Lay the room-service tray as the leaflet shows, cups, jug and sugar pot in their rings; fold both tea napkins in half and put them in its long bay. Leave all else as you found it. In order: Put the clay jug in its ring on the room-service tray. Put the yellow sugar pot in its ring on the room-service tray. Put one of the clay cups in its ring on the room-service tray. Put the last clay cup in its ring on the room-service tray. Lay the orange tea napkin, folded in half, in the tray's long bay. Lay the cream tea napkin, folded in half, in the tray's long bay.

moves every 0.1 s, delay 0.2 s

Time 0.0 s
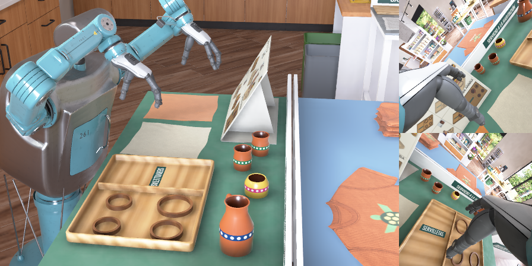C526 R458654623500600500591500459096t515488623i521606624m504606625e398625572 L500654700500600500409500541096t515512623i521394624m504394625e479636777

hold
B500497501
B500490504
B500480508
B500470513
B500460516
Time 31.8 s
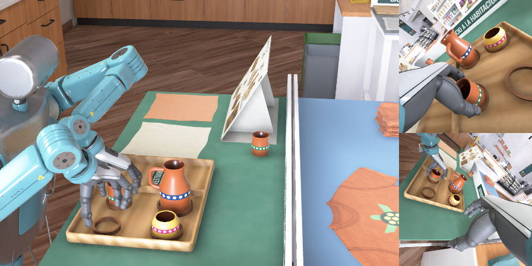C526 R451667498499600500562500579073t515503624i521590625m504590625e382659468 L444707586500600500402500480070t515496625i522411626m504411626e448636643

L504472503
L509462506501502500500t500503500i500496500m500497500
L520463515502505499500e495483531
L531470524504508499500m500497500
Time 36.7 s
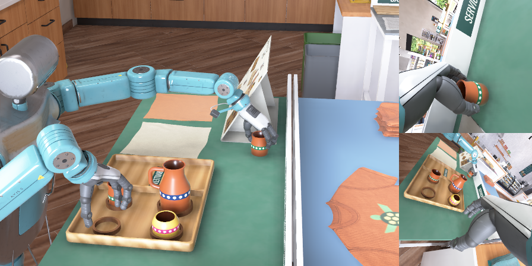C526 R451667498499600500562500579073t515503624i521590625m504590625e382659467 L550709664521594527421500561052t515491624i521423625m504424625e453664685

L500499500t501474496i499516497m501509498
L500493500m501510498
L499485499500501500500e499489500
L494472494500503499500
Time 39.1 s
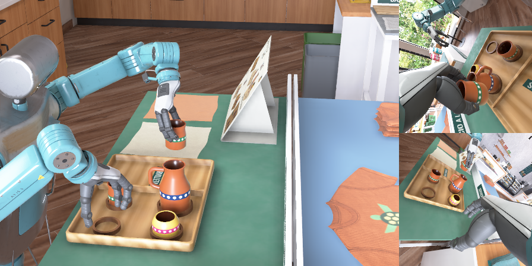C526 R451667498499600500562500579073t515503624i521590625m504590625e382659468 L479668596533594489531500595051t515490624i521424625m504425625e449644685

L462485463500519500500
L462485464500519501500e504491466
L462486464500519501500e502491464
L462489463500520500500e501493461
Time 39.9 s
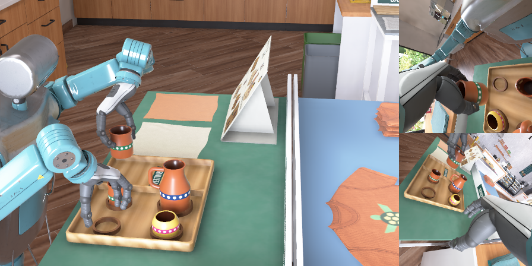C526 R451667498499600500562500579073t515503624i521590625m504590625e382659468 L445661562521594473579500561051t515490624i521424625m504425625e452640655

L485547486500508500500e507523490
L493554494e508525500
L498555498e508527505
L500552500t500475496i500515497e507527505
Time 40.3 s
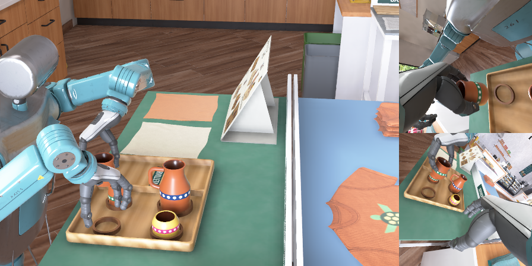C526 R451667498499600500562500579073t515503624i521590625m504590625e382659468 L439682557518594471585500553051t515490624i521424625m504425625e454649649

L500547500e505525504
L500534501e503517503
L500520501
L500509500
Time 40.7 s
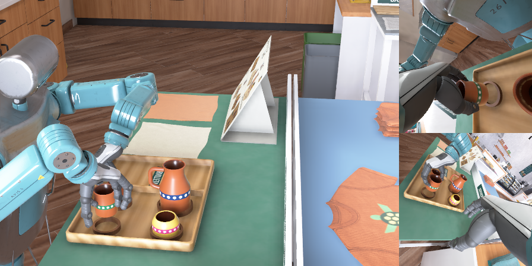C526 R451667498499600500562500579073t515503624i521590625m504590625e382659468 L439698557518594471585500553051t514490624i522424625m504425625e457659651

L500503500
hold
L500500500
hold
hold
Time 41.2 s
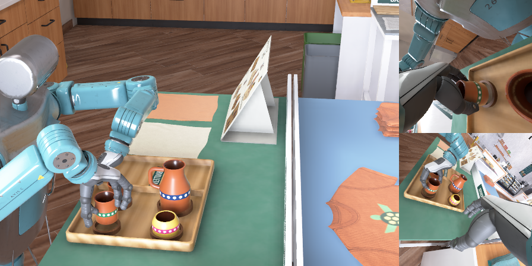C526 R451667498499600500562500579073t515503624i521590625m504590625e382659467 L439701557518594471585500553051t514490624i522424625m504425625e457660651

L499503500
L498507499
L499510499
L499512499
L499511500
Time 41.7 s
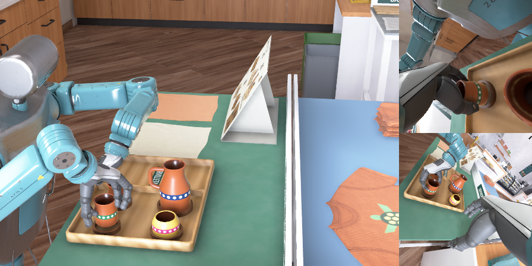C526 R451667498499600500562500579073t515503624i521590625m504590625e382659467 L439704556518594471585500553051t514490624i522424625m504425625e457662651

L500509500t501481498i499511499m500508498
L500505500t500494500i500504500m500503500
Lt500501500i500499500m500499500
Lt500501500m500499500
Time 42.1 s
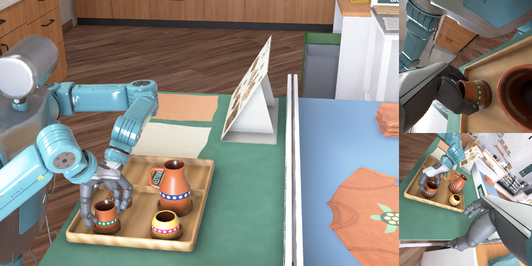C526 R451667498499600500562500579073t515503624i521590625m504590625e382659467 L439707556518594471585500553052t514491624i522423625m504424625e457664651

Lt500501500i500498500m500498500
Lt500501500i500498500m500497500
Lt500504500i500493500m500493500
Lt500507500i500490500m500488500
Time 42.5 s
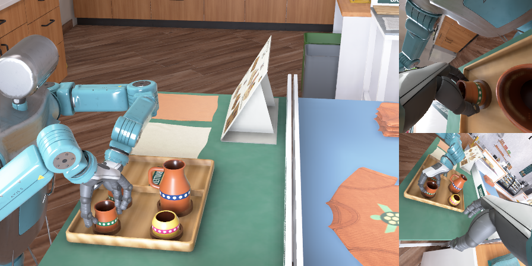C526 R451667498499600500562500579073t515503624i521590625m504590625e382659467 L439707556518594471585500553056t514493624i522421625m504422625e457664651

Lt500504500i499492500
Lt501500500
hold
Li500499500
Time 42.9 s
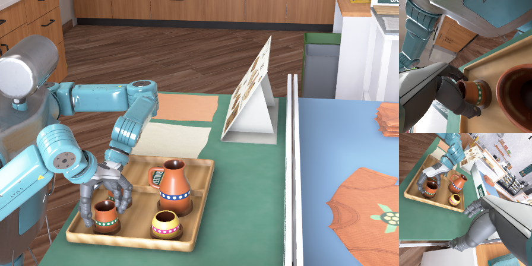C526 R451667498499600500562500579073t515503624i521590625m504590625e382659467 L439707556518594471585500553071t515497624i521411625m504410625e457664651

Lt500499500
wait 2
R500501506t500505500i500495500m500495500 L500494500
R500503514500499500500 L501486501
R499507526500497499500t500505500i500495500m500495500 L502473503e499484502
R499510537500497500500t500503500i500498500m500499500 L506463506501498501500t500497500i500503500m500503500e498478505
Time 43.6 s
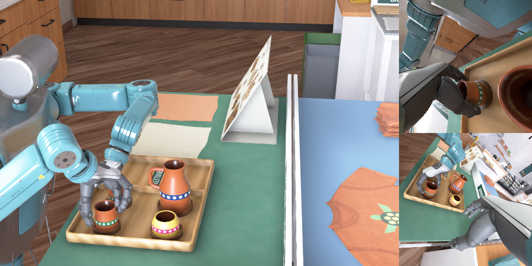C526 R451667501499600500561500579065t515506624i521586625m504587625e382659468 L439704556519594471585500553070t515496624i521411625m504410625e457663651

R499511546500497500500t501512500i500492500m500496500 L514459514502495502500t500495500i500505500m500505500e498479512
R499512550500496500500t500502500i500498500m500499500e510497503 L522462523503492503500t500498500i500501500m500501500e498483520
R498513552500495500500t500498500i500501500e513496504 L530471531503490504500t500490500i500506500m500503500e498486527
R498513552501496500500i500504500 L533479534503488505500t500498500i500502500m500501500
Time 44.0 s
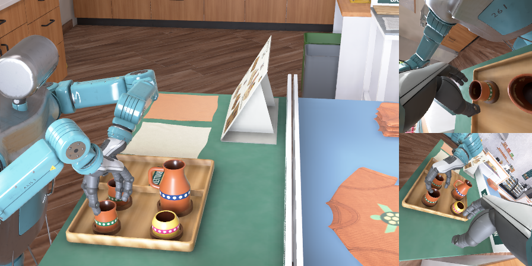C526 R451672519500600499557501582053t516514625i521580625m504583625e385659468 L444689562518595474581501559064t515493624i521414625m504414625e456654656

R499513552501496500500 L535486537504487506500t500490500i500507500m500505500
R499513551501496500500 L537490537504487505500t500503500i500499500m500501500
R499513551500496500500 L537491538504487505500i500498500
R498513552500496500500e529494516 L537492538504487505500e496496523
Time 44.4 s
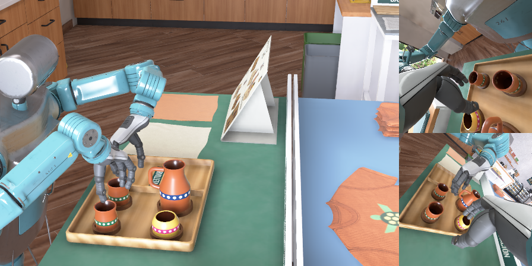C526 R450678541500600500552501585060t515509625i521584625m504584625e395658472 L459682578515597482569503572053t515486625i521419625m504417625e455652668

R498513552500495500500e530493519 L537492538505487505500t500502500e495494521
R498513551501495500500e532494522 L537492538505487505500e496495515
R499513551501496500500e533496525 L537493538504487505500e496497514
R499513551501496500500e533495529 L537495538504487505500
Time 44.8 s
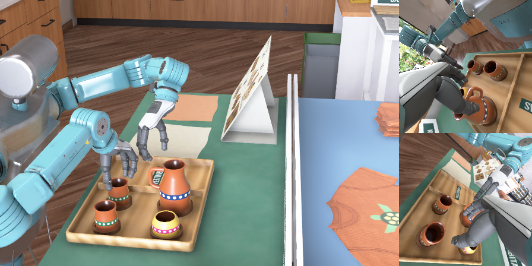C526 R449684566499600499546501589060t515509625i521584625m504584625e408655480 L476678597508599491552503586060t515491625i521416625m504416625e453651677

R498513552500496499500 L536501537504487505500
R498513552500496499500 L535511536505488504500
R499513552501496500500 L530526530504490504500
R499513551501496500500 L523537523503492503500
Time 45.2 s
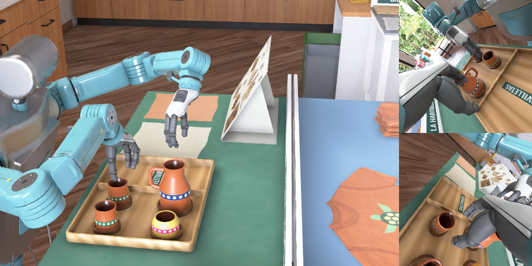C526 R448690588500600499540501592060t515509625i521584625m504584625e423653494 L491680612502600498535501594060t515491625i521416625m504416625e453652681

R499513551501496500500e524498543 L514543514502495501500e500518510
R498513551500496500500 L506542506501498500500e499516509
R498512551500496499500 L501532502
R499513551501496499500 L500520500
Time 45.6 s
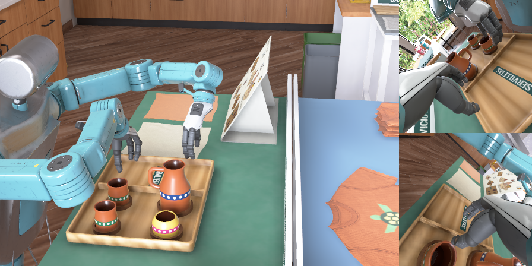C526 R448695610499600499535501594060t515509625i521584625m504584625e433653513 L496697618500600500529500596060t515491625i521416625m504416625e453659684

R499512548501496500500 L500509499
R498511542501497500500
R499508530501498500500
R499505519500498499500
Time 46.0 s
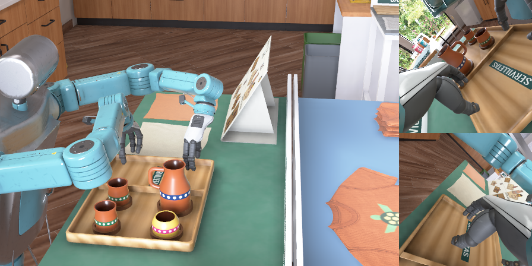C526 R447700627499600499530501595060t515509625i521584625m504584625e439655532 L496701618500600500529500596060t515491625i521416625m504416625e453662685

R500502508
hold
R500500500501500500500
R500500500e499496498
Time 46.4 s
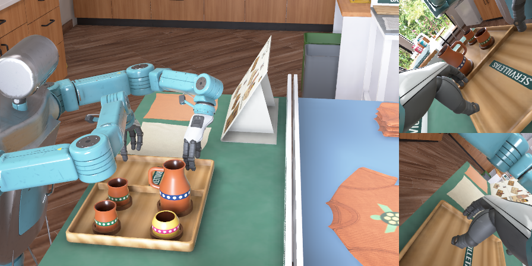C526 R447701632500600499529501596060t515509625i521584625m504584625e439656537 L496701618500600500529500596060t515491625i521416625m504416625e453662685

Re499496499
hold
B500501500
B500505501
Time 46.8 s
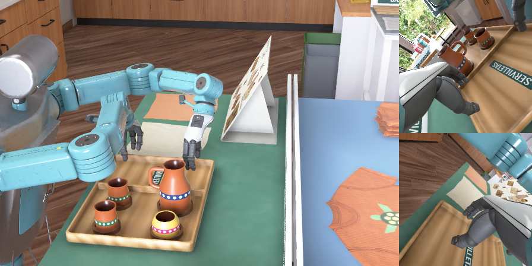C526 R447701632500600500529500596060t515509625i521584625m504584625e439655537 L496701618500600500529500596060t515491625i521416625m504416625e453662685

B501512502
B502521504
B503529506
B503537508
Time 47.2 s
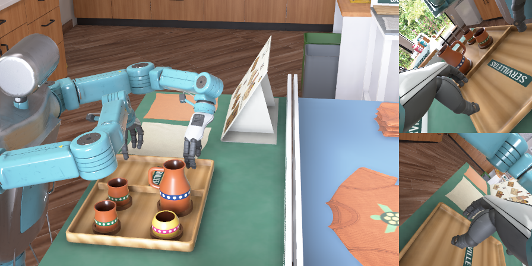C526 R448701639500600500528500596060t515509625i521584625m504584625e441655542 L497701625500600500528500596060t515491625i521416625m504416625e454662690

B504544509
B504550511
B505556512
L500500501 B505561513
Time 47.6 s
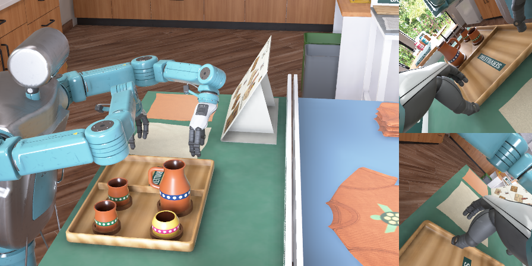C526 R452701662500600500525500597060t515509625i521584625m504584625e447655563 L501701650500600500526500597060t515491625i521416625m504416625e455662712

B505564513
B506567514
B506568514
B506569514
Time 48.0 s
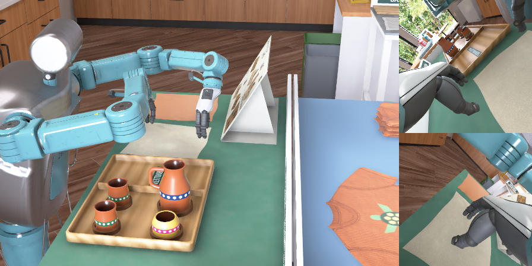C526 R455701695500600500521500598060t515509625i521584625m504584625e454655595 L505701685500600500522500598060t515491625i521416625m504416625e457662744

B505568514
B505567514
B505564514
B505561513
